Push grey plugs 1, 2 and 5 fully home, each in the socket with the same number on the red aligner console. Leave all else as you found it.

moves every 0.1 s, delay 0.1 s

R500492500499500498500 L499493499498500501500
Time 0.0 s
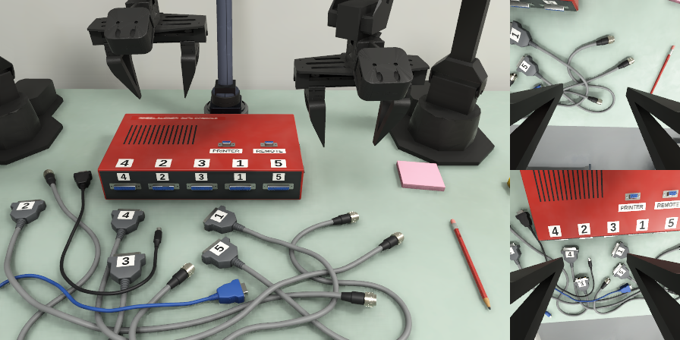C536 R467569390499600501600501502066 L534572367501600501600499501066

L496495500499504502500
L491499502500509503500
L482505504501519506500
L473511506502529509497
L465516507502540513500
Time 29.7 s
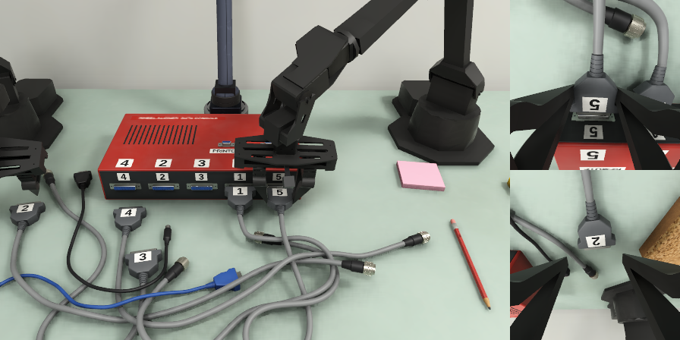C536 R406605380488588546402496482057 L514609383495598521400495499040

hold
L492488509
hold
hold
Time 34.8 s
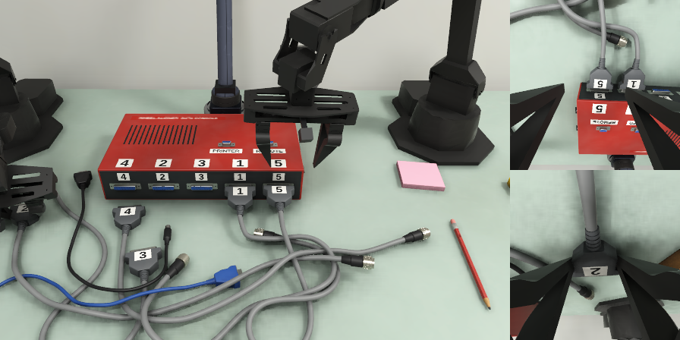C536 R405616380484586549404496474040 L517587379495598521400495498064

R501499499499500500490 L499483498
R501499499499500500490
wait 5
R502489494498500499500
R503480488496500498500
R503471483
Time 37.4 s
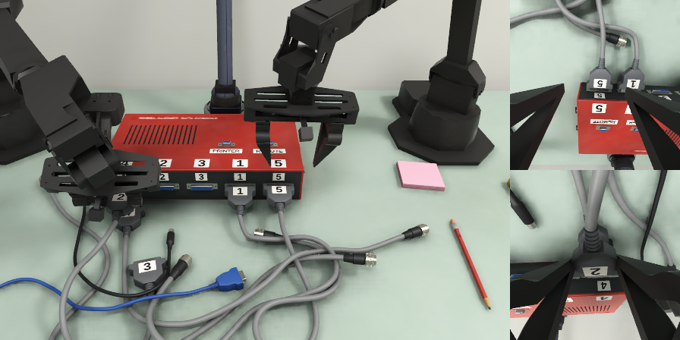C536 R451606374491587548400494492040 L517587379494598520400495499064

R541505503498501496500
R528504505498500496500
R517500506
R511495505497499495500
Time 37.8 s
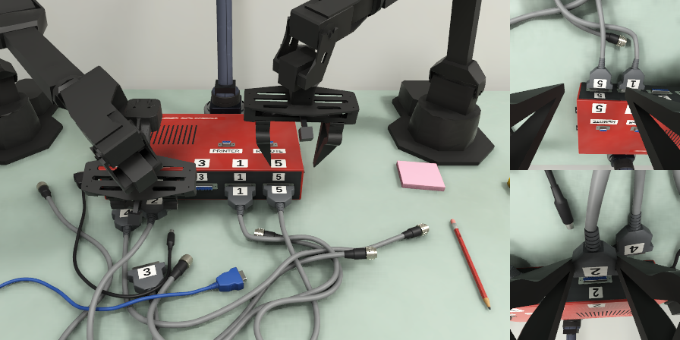C536 R462609376493587548400494495040 L517587379494598520400495499064

R507492503
hold
R505487501
hold
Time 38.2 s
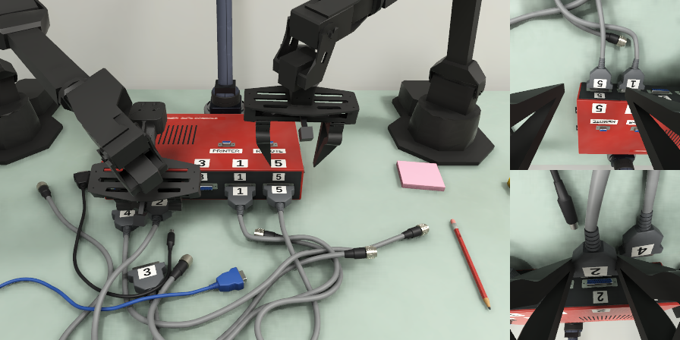C536 R463611377493588548400495496040 L517587379494598520400495499064

hold
hold
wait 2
R505485502
R504486505
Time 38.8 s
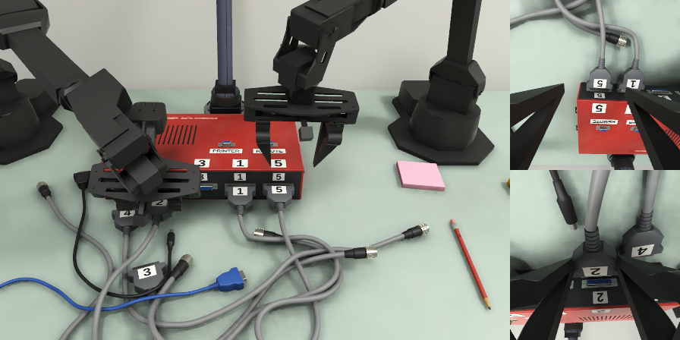C536 R463611377493588548400495496040 L517587379494598520400494499064

R504486509
R504484511498499495500
R504483512
R505483512
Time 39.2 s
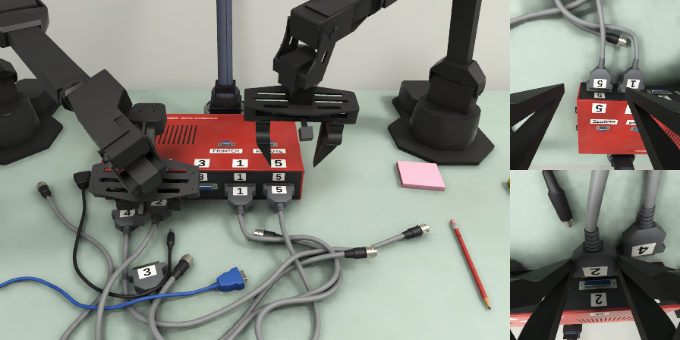C536 R462612379493587548400494496040 L517587379494598520400494499064

R505483509
R506483507
hold
hold
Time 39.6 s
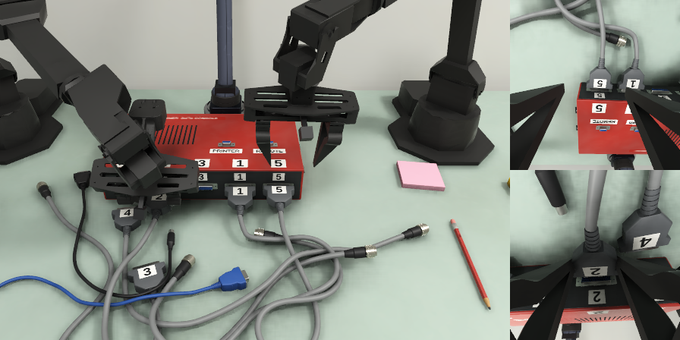C536 R462612382494587549400495496040 L517587379494598520400494499064

hold
hold
hold
hold
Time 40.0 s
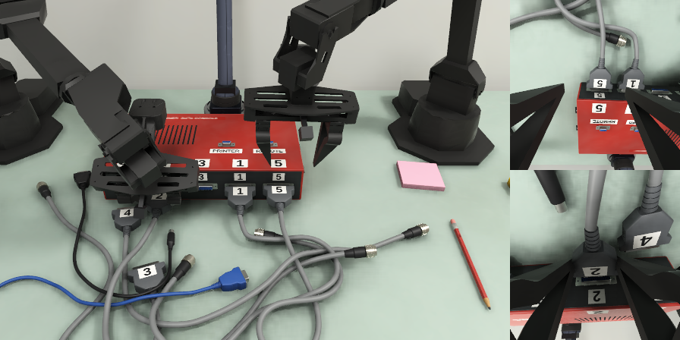C536 R461612382494587548400495496040 L517587379494598520400494499064

hold
R507482504
R507481506
R507481507
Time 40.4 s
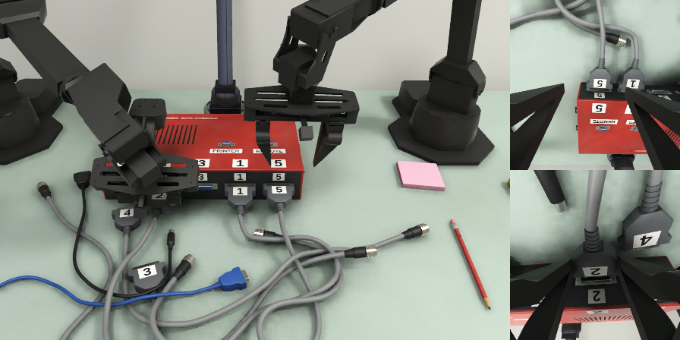C536 R461612383494587549400495497040 L517587379494598520400494499064

R507481506
R507482506
R506483506
hold
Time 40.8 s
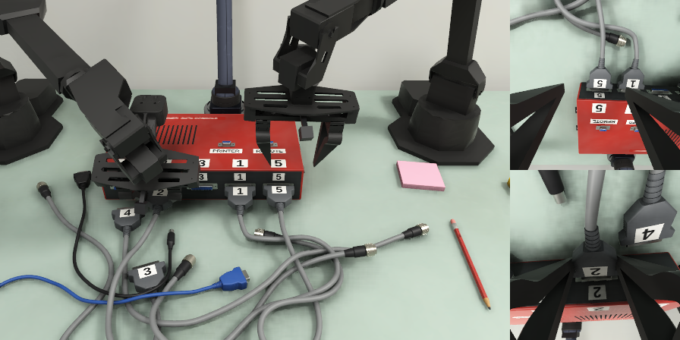C536 R462611384494587548400495497040 L517587379494598520400494499064

hold
R510483519500493496500
R514484534502488497500
R518485549504485498500
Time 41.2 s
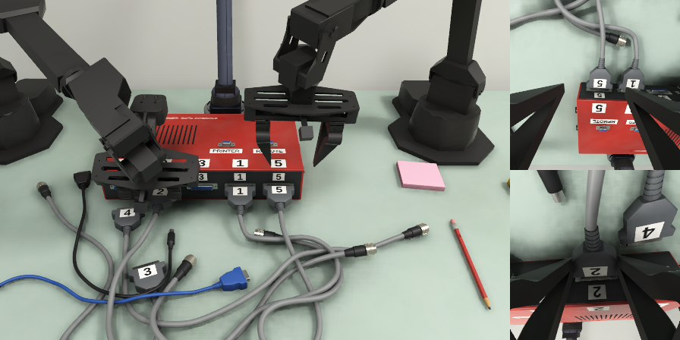C536 R462611384494588548400495498040 L517587379494598520400494499064

R521485562506481499500
R522485564
R522486560
R518486543503487497500
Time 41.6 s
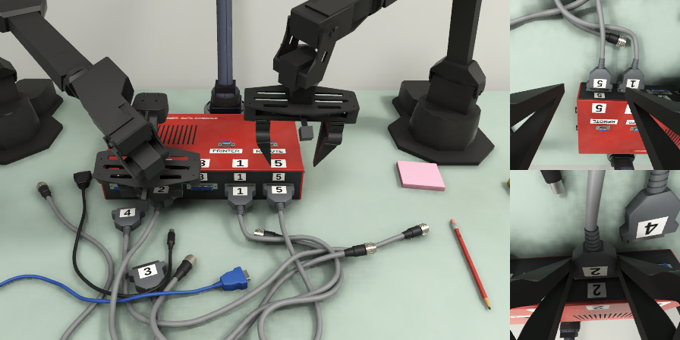C536 R462611386493587548400495496040 L517587379494598520400494499064

R512487524501492497500
R506488505498497496500
R500488490497501496500
R501489493
R503489498498499496500
R504489499
hold
hold
R504488499498499497516
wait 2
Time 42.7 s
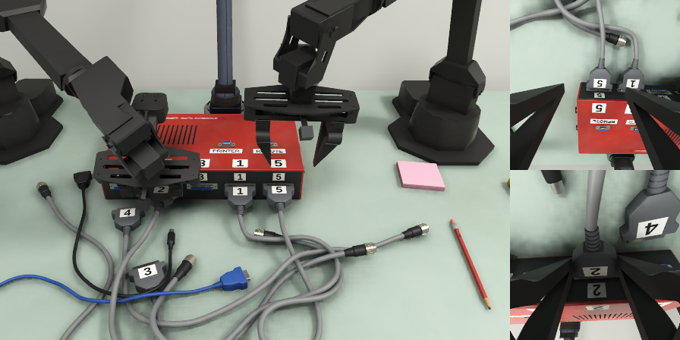C536 R462611386494587548400495496045 L517587379494598520400494499064

hold
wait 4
R504481497497500496500
R505474494
R504464491
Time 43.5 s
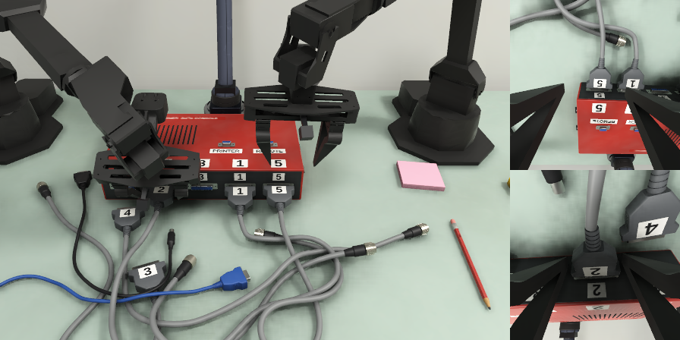C536 R462611386494587548400495495056 L517587379494598520400494499064

R502455488496501496500 L498486498
R495448486496501496500 L493490499501500503500
R485446485 L485493500506500502497
R470450487497500497500 L474498504514500502500
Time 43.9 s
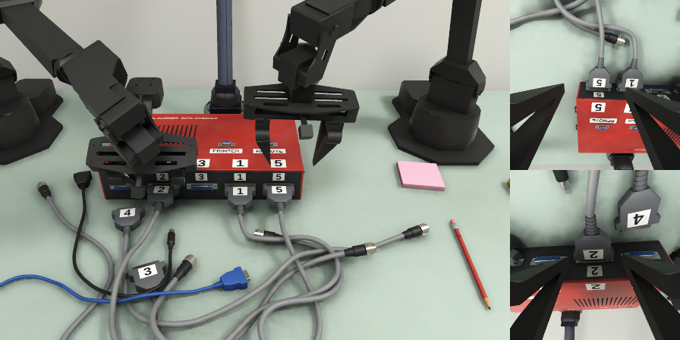C536 R461603383494588548400496495056 L516586379493598521400494498064

R455458490 L464503507521500501493
R447467493 L457504511526501501500
R448473495 L454506512527501501500
R458478497497501498500 L461509511524502502500
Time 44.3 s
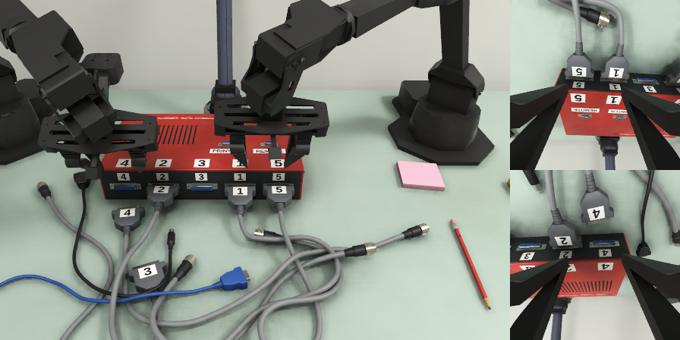C536 R447593381494588547400496495056 L506589382494590543400495497056

R470482498 L470510509518502502500
R484486499 L482510505
R493488499 L491508501504501502500
L495503500
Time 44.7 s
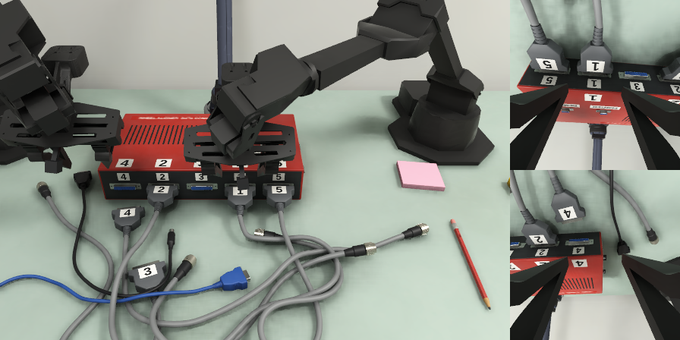C536 R438591380494588547400496496056 L497595384495579561400496497056

hold
hold
hold
L497499499
L498505499499501502500
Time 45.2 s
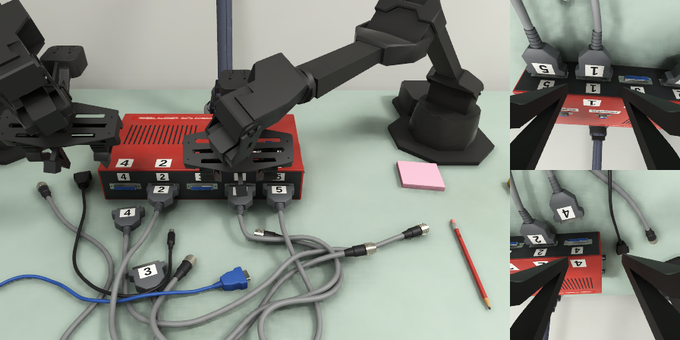C536 R437591380494588547400496496056 L497597384495579561400496497056

L499513501
L500521502500501501500
L499522504
L499520504
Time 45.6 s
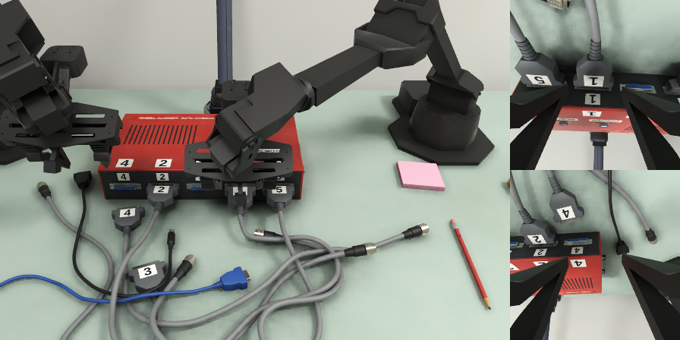C536 R437591380494588547400496496056 L497602384495579561400495498056

L498514504
L498509504
L498504503
hold
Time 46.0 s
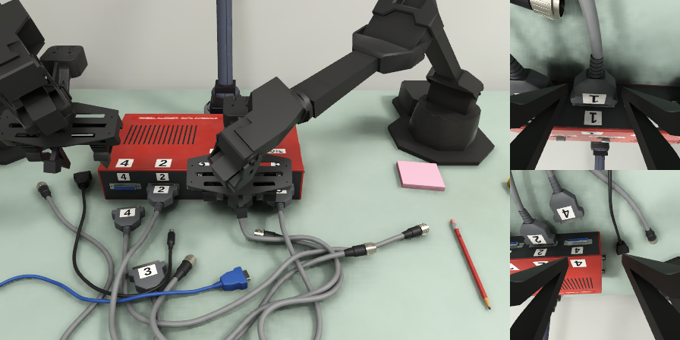C536 R437591380494588547400496496056 L497608385495579561400495498056

hold
L498497500500500501460
L499497500500501501460
L498496500500501501460
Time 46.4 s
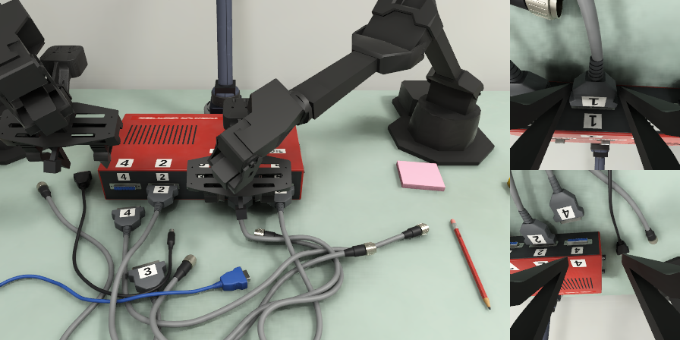C536 R437591380494588547400496496056 L497608386495579561400495498047

L498495500500501501460
L498495500499500501490
L498495500499500501490
L498495500499500501490
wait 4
L490487514492505503500
L484481528487510504500
